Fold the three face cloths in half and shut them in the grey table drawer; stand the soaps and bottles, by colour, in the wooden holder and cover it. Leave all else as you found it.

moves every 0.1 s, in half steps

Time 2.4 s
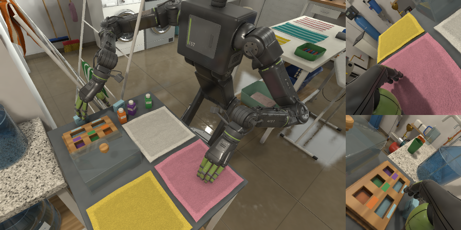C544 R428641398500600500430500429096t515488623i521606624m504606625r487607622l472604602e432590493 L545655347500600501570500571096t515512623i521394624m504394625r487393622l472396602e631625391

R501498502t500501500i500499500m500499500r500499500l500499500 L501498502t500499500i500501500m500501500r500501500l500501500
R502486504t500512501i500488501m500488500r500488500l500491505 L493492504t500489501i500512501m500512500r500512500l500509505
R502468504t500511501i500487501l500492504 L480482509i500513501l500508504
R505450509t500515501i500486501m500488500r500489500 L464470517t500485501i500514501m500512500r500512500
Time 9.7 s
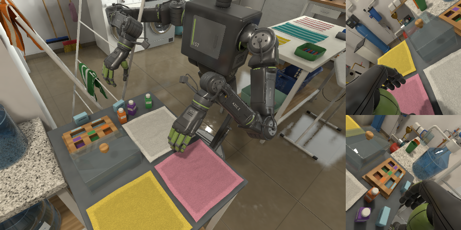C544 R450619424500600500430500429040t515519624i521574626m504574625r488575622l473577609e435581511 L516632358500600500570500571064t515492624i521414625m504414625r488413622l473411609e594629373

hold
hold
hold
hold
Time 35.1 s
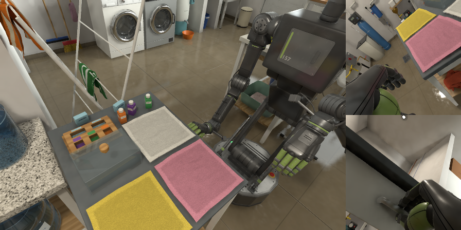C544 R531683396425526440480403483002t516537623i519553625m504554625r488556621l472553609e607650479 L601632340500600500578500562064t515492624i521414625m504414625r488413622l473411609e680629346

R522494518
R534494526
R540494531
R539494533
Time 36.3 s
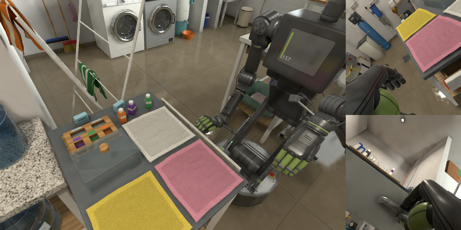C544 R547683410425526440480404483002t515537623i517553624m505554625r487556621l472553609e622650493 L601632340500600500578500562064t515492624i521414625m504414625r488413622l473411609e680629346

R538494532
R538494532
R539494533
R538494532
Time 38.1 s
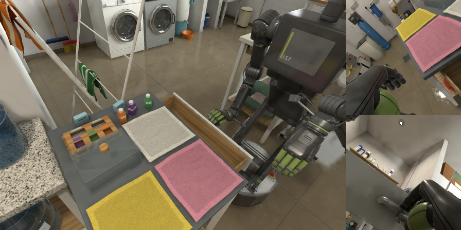C544 R564683423425526440480403483002t515537623i517553624m505554625r487556621l472553609e634646505 L601632340500600500578500562064t515492624i521414625m504414625r488413622l473411609e680629346

R518494518
R518494518
R518494518
R518494518
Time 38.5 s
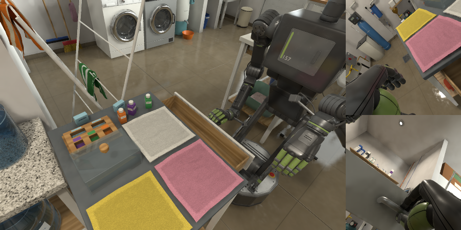C544 R566683424425526440480403483002t515537623i517553624m505554625r487556621l472553609e636646506 L601632340500600500578500562064t515492624i521414625m504414625r488413622l473411609e680629346

R518494518
R520494519
R520494519
R518494518
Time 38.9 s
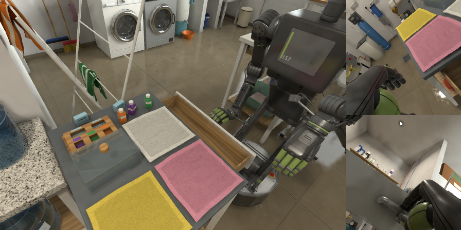C544 R568683426425526440480403483002t515537623i517553624m505554625r487556621l472553609e637645508 L601632340500600500578500562064t515492624i521414625m504414625r488413622l473411609e680629346

R518494518
R518494518
R518494518
R520494519
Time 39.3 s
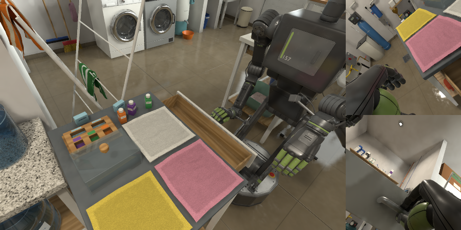C544 R570683427425526440480403483002t515537623i517553624m505554625r487556621l472553609e638644509 L601632340500600500578500562064t515492624i521414625m504414625r488413622l473411609e680629346

R520494519
R518494518
R518494518
R518494518
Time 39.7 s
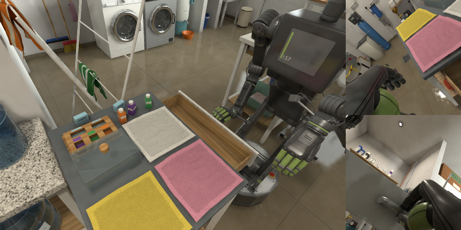C544 R572683429425526440480403483002t515537623i517553624m505554625r487556621l472553609e639643510 L601632340500600500578500562064t515492624i521414625m504414625r488413622l473411609e680629346

R518494518
R518494518
R520494519
R520494519
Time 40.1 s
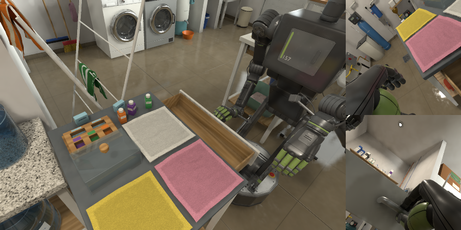C544 R574683430425526440480403483002t515537623i517553624m505554625r487556621l472553609e640643511 L601632340500600500578500562064t515492624i521414625m504414625r488413622l473411609e680629346

R518494518
R518494518
R518494518
R520494519
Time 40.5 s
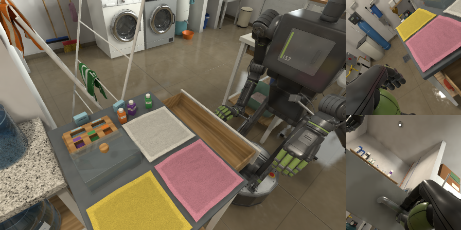C544 R576683432425526440480403483002t515537623i517553624m505554625r487556621l472553609e642642512 L601632340500600500578500562064t515492624i521414625m504414625r488413622l473411609e680629346

R518494518
R518494518
R518494518
R520494519
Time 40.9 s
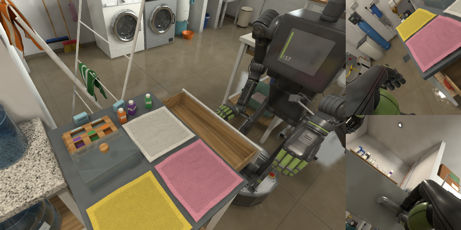C544 R577683433425526440480403483002t515537623i517553624m505554625r487556621l472553609e643641513 L601632340500600500578500562064t515492624i521414625m504414625r488413622l473411609e680629346

R520494519
R520494519
R518494518
R518494518
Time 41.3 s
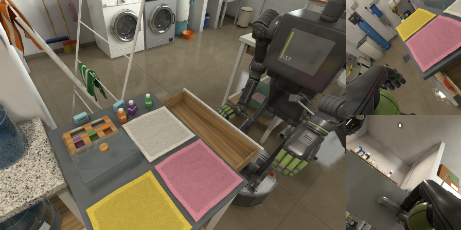C544 R580683435425526440480403483002t515537623i517553624m505554625r487556621l472553609e644640514 L601632340500600500578500562064t515492624i521414625m504414625r488413622l473411609e680629346

R518494518
R518494518
R520494519
R520494519
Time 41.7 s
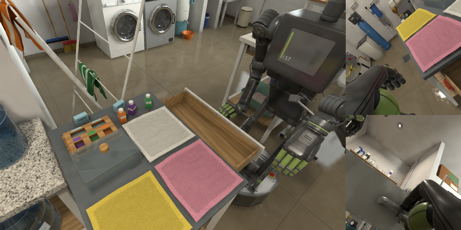C544 R582683437425526440480403483002t515537623i517553624m505554625r487556621l472553609e645639515 L601632340500600500578500562064t515492624i521414625m504414625r488413622l473411609e680629346

R518494518
R518494518
R520494519
R520494519
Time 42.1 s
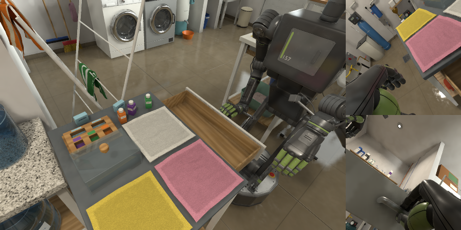C544 R583683438425526440480403483002t515537623i517553624m505554625r487556621l472553609e646639516 L601632340500600500578500562064t515492624i521414625m504414625r488413622l473411609e680629346

R518494518
R518494518
R520494519
R520494519
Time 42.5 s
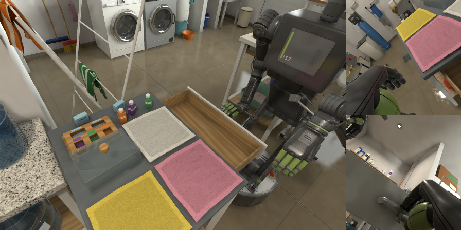C544 R585683440425526440480403483002t515537623i517553624m505554625r487556621l472553609e647638517 L601632340500600500578500562064t515492624i521414625m504414625r488413622l473411609e680629346

R518494518
R518494518
R520494519
R520494519
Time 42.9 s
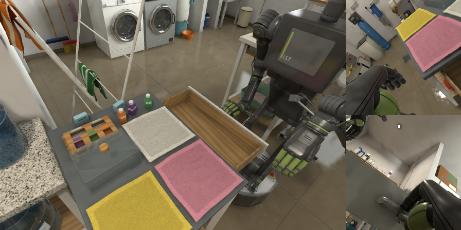C544 R587683441425526440480403483002t515537623i517553624m505554625r487556621l472553609e647637518 L601632340500600500578500562064t515492624i521414625m504414625r488413622l473411609e680629346

R516494517
hold
hold
R501498503500500500500
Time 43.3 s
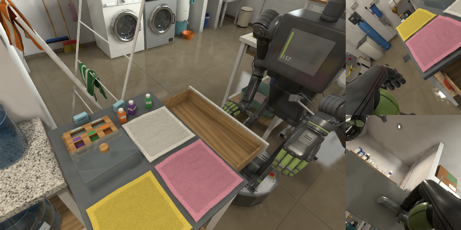C544 R588683441425526440480403483001t515537623i517553624m505554624r487556621l472553609e648637518 L601632340500600500578500562064t515492624i521414625m504414625r488413622l473411609e680629346

hold
hold
hold
R499498502500500500500
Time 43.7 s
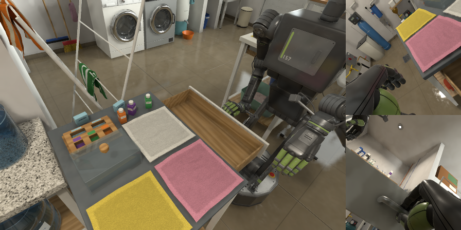C544 R588683441424526440481404482000t516538623i517553624m505553624r487555621l472553609e648637518 L601632340500600500578500562064t515492624i521414625m504414625r488413622l473411609e680629346

hold
R501498503
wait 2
R499498502500500500500
hold
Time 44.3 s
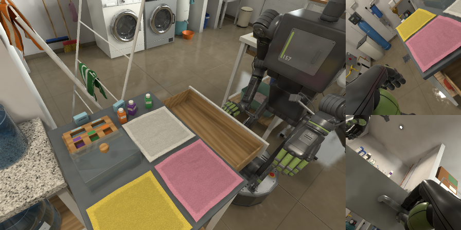C544 R587683441424526441482404481000t516539623i517552624m505552624r487555621l472553609e648637517 L601632340500600500578500562064t515492624i521414625m504414625r488413622l473411609e680629346

hold
hold
Rt502521491i503489495m500496498r500498499l501499500
Rt500505498i501497499m500499499r500499500l500499500
Rt500498500i499502500m500502500r500502500l500501500
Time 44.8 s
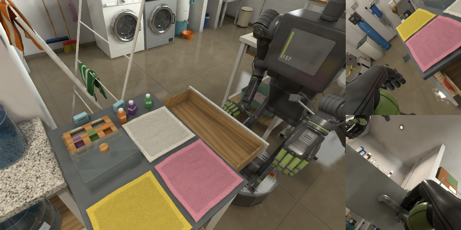C544 R587683441423526441482404480000t516539623i519552624m505552623r487555621l472554609e648637517 L601632340500600500578500562064t515492624i521414625m504414625r488413622l473411609e680629346

Rt500497500i498504500m500504500r500504500l500502500
Rt500494500i499507500m500508500r500505500l500507500
Rt499487501i500515501m500510501r500513501l500517500
R500500500t499487501i501513501m500510501r500510501l500516500
